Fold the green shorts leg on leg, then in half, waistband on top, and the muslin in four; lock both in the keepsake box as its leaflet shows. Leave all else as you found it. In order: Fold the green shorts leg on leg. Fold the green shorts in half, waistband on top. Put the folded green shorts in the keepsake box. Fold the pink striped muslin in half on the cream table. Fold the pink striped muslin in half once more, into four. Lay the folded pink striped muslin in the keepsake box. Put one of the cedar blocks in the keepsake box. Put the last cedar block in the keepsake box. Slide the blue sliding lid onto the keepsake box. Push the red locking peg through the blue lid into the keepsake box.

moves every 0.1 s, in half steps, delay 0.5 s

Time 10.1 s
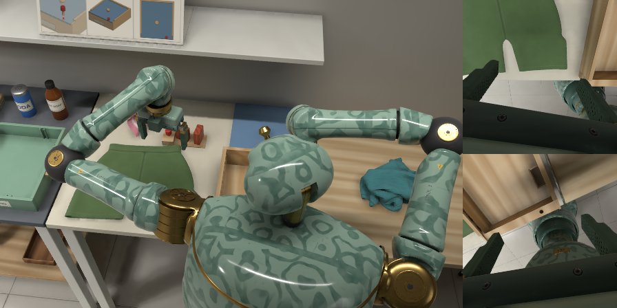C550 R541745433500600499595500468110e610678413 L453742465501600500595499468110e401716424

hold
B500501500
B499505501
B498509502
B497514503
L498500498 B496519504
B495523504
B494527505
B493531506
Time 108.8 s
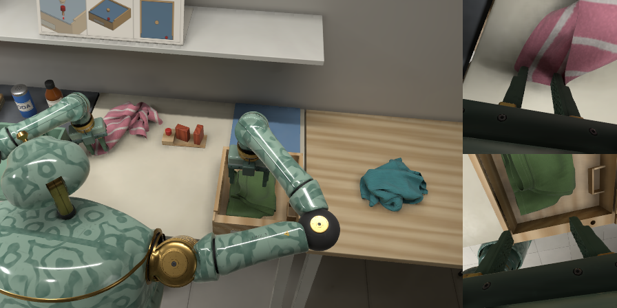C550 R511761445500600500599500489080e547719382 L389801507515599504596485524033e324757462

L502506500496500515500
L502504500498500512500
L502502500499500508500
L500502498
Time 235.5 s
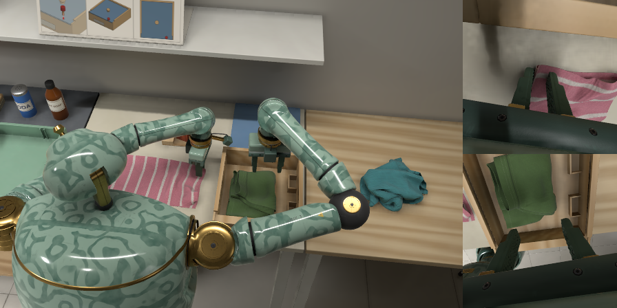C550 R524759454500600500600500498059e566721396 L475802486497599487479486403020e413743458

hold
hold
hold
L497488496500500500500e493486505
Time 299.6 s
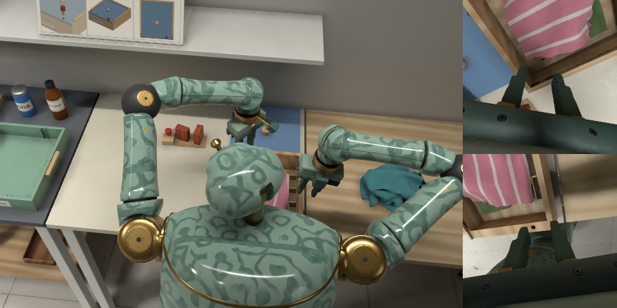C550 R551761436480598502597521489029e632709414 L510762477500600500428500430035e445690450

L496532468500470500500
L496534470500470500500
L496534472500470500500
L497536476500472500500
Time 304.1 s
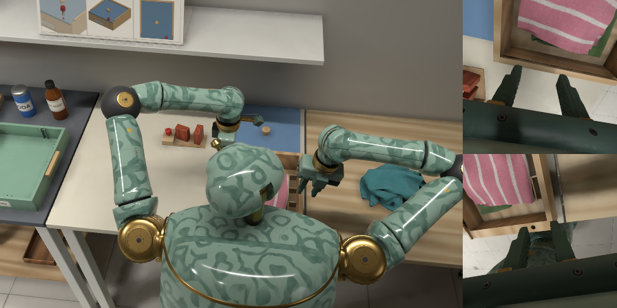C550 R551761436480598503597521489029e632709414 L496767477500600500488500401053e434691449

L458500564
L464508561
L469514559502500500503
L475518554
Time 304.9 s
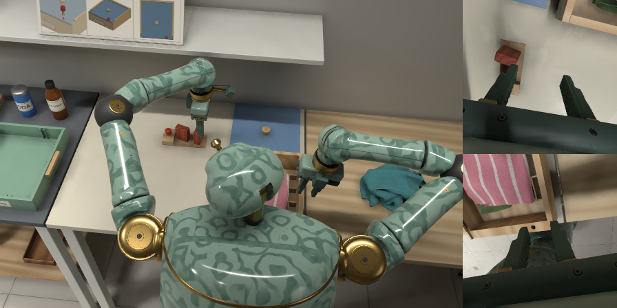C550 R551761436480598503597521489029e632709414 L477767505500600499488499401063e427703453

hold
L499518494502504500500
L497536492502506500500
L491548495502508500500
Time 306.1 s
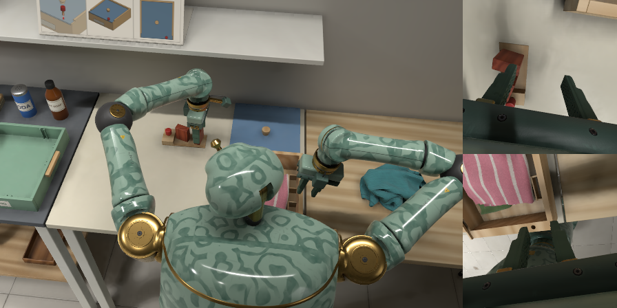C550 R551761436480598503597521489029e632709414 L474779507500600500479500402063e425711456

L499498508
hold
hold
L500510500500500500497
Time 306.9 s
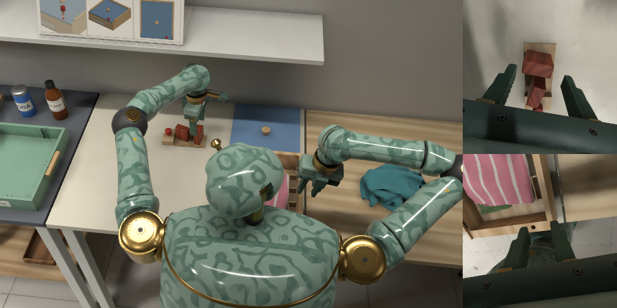C550 R551761436480598503597521489029e632709414 L472784520500600500472500404063e433720460

L498524500
hold
L500504500500500500497
hold
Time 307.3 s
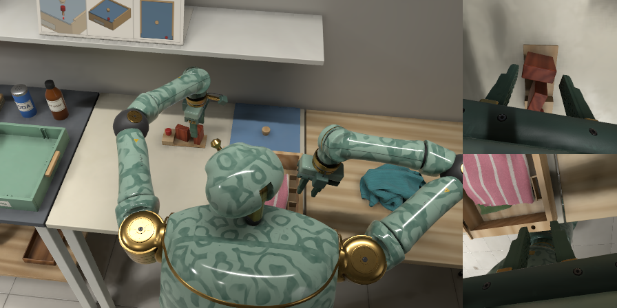C550 R551761436480598502597521489029e632709414 L472789521500600500472500404058e434722461

L500498498500500500492
hold
hold
hold
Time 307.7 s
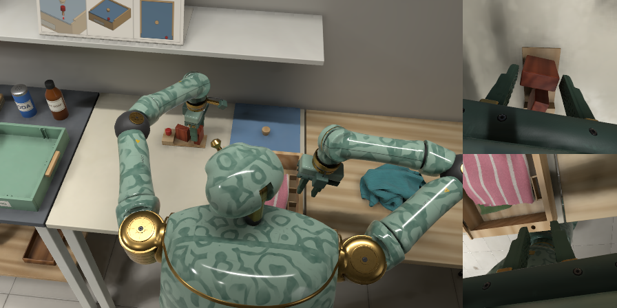C550 R551761436480598502597521489029e632709414 L472793521500600500472500404058e434724461

L500498500500500500494
hold
hold
L500500498
L500500498500500500490
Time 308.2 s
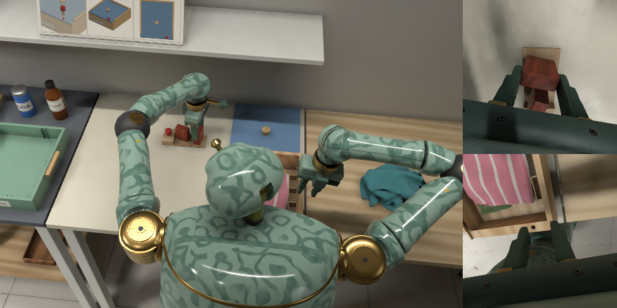C550 R551761436480598503597521489029e632709414 L472793521500600500472500404047e434724461

L500498498500500500490
L500498498500500500490
hold
hold
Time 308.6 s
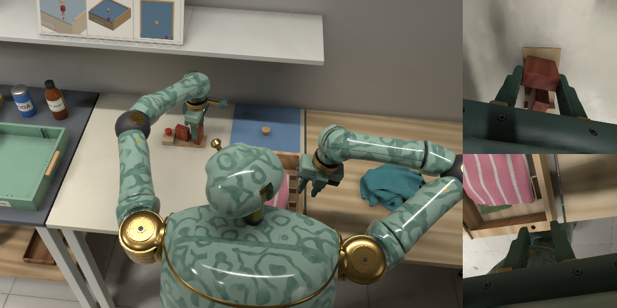C550 R551761436480598502597521489029e632709414 L472793521500600500472500404045e434724461

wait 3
L500480498
L501460496
L502456488502498500500
L507464473500496500500
L510470456500494500500
L514472442500494500500
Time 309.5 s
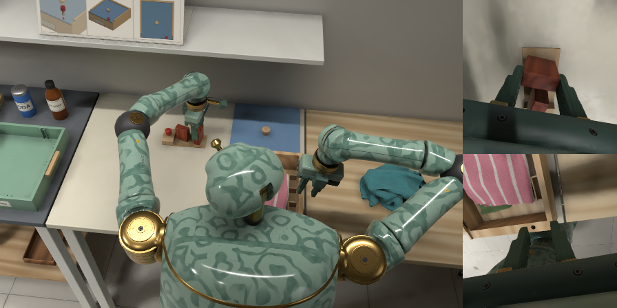C550 R551761436480598503597521489029e632709414 L472793521500600500472500404045e434724461

L518472435500494500500e476458483
L520470437
L524466438498496500500
L528462436498494500500
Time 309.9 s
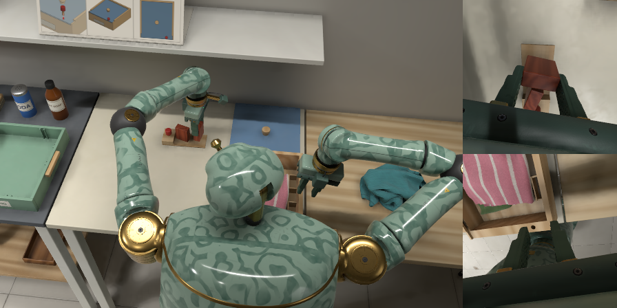C550 R551761436480598502597521489029e632709414 L473785518500600501473501404045e432719460

L534460437498494500500
L538462436500494500500
L543470444500494500500
L548480451500494498500
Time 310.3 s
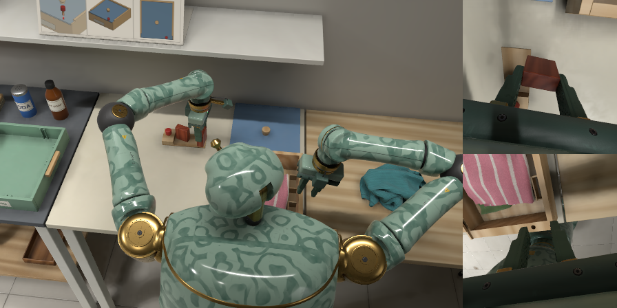C550 R551761436480598503597521489029e632709414 L476779506500600501477501403045e426711456

L555490460498496498500
L562494466e547478502
L569496469500498500500e559480504
L573498470500496500500
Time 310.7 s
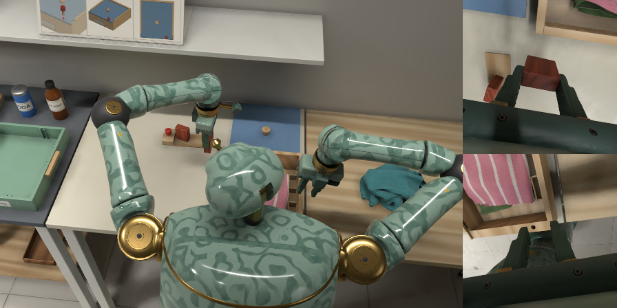C550 R551761436480598502597521489029e632709414 L483772493499600501481501402045e425703452

L579496471500496498500
L581498473500496498500
L581498475
L580500477502498500500
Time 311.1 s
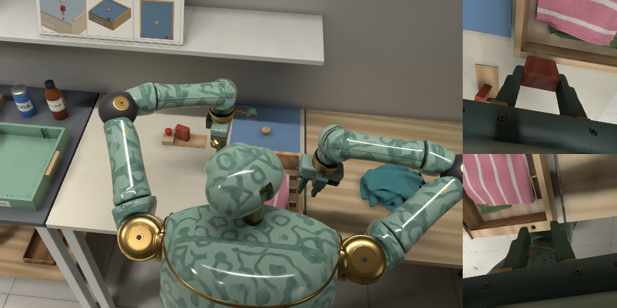C550 R551761436480598502597520489029e632709414 L494769484500600500484500401045e432698452

L574500480
L572500480500498498500
L570504483e565504491
L569512485e565510491
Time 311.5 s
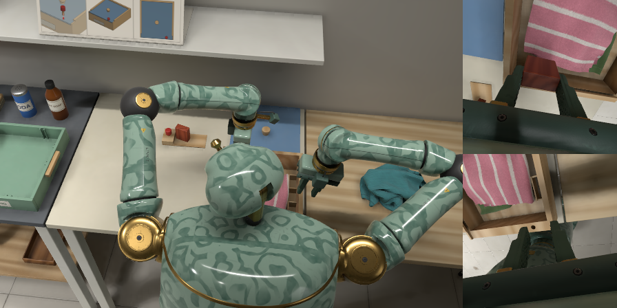C550 R551761436480598503597520489029e632709414 L511768478500600500487500401045e446696454

L563518488502500500500e555530501
L557526488e547542506
L543530492e539534503
L533532494e529536504
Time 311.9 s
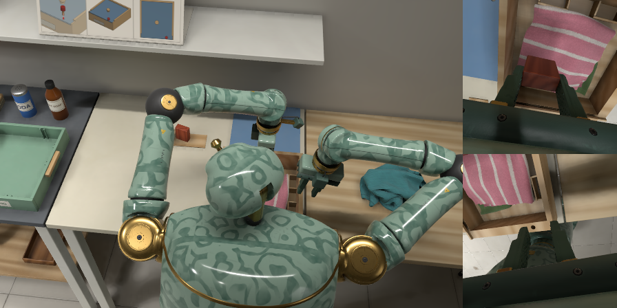C550 R551761436480598503597520489029e632709414 L527769474499600500488500401045e460697453

L524538495e515544510
L515542494
L508528497
hold
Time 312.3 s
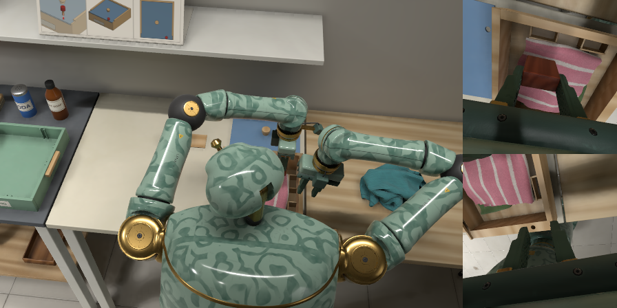C550 R551761436480598503597521489029e632709414 L541773472499600500489500401045e473702453

hold
hold
hold
L502502500
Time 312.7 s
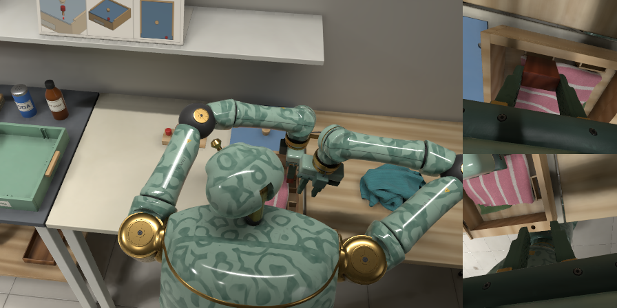C550 R551761436480598503597521489029e632709414 L546781471500600500489500401045e478710454

L506504501
L508506501
L510508499500498500500
L510508499
L508506499
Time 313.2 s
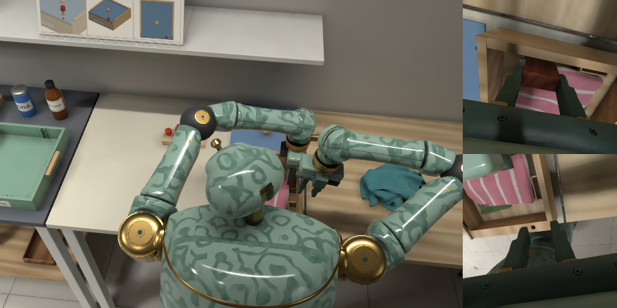C550 R551761436480598503597521489029e632709414 L547782471500600500489500401045e478711454

L504502499
hold
hold
L502506500
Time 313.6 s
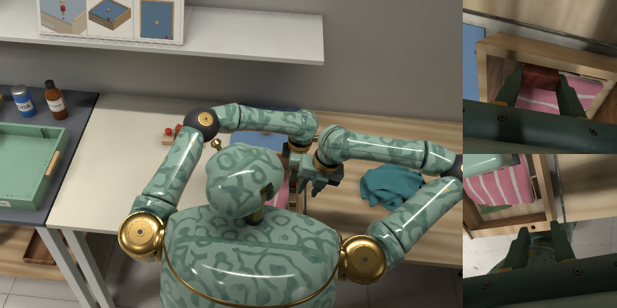C550 R551761436480598503597521489029e632709414 L548784471500600500489500401045e480713454

L502512500
L502510500
L502504498
hold
hold
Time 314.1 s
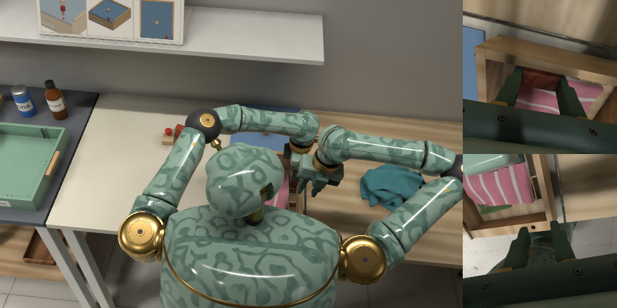C550 R551761436480598503597521489029e632709414 L549785471500600500490500401045e481714454

L500508498
L500514498
L500512498
hold
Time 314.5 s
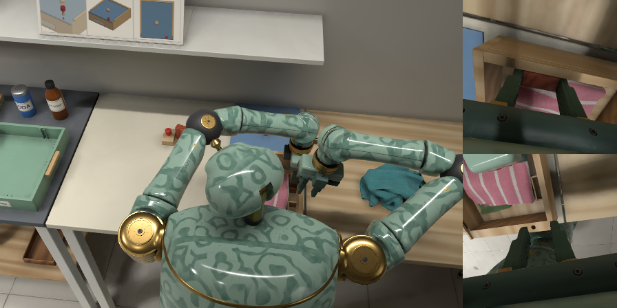C550 R551761436480598503597521489029e632709414 L549786471500600500490500401045e482715454

hold
hold
L500506500
L500510500
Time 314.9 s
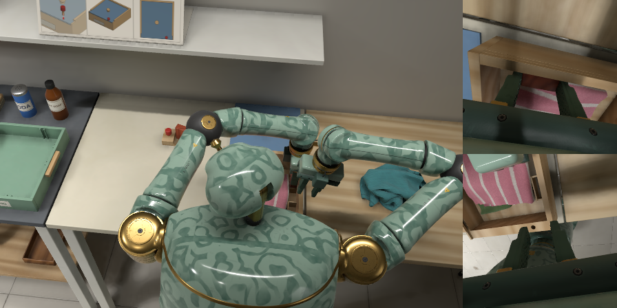C550 R551761436480598502597521489029e632709414 L549789471500600500490500401045e482716454

L500508500
hold
L500500498
hold
hold
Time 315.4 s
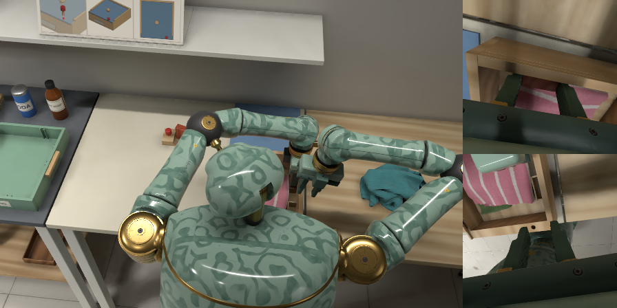C550 R551761436480598503597521489029e632709414 L549790471500600500490500401045e482717454

L500502500
L500506500
hold
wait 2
L500502498
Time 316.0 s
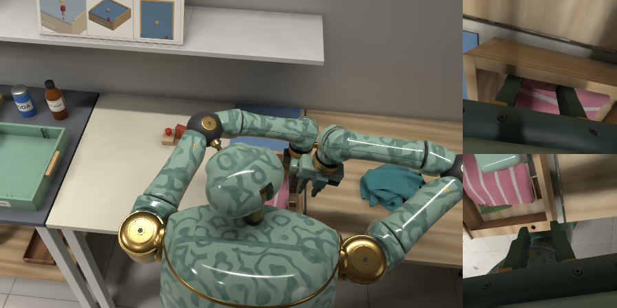C550 R551761436480598503597521489029e632709414 L549791471500600500490500401045e482717455

L500504498
hold
hold
L500506498
L500508498
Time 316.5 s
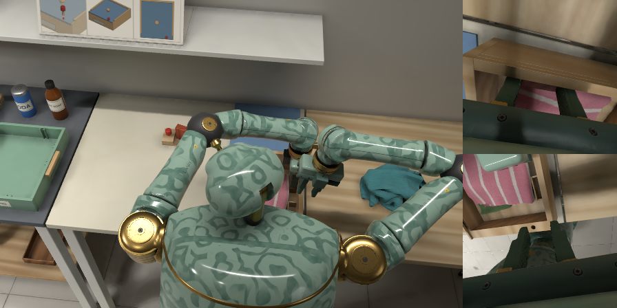C550 R551761436480598503597521489029e632709414 L549791471500600500490500401045e482718455

hold
hold
L500512498
L500514498
L500514498
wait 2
L500516498
L500520498
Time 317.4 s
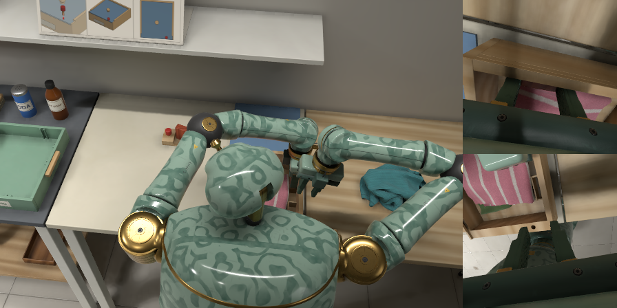C550 R551761436480598503597521489029e632709414 L550792471500600500490500401045e482718455

hold
hold
hold
L500506498
L500500498
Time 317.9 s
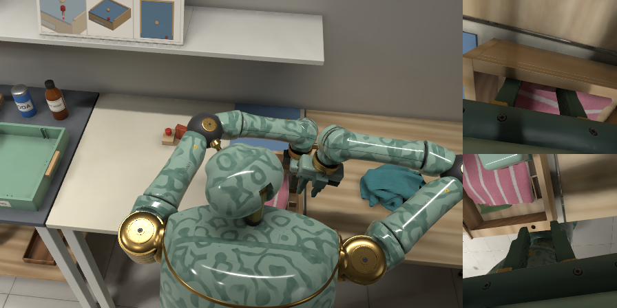C550 R551761436480598503597521489029e632709414 L550792471500600500490500401045e482719455

hold
hold
L500496498
L500494498
hold
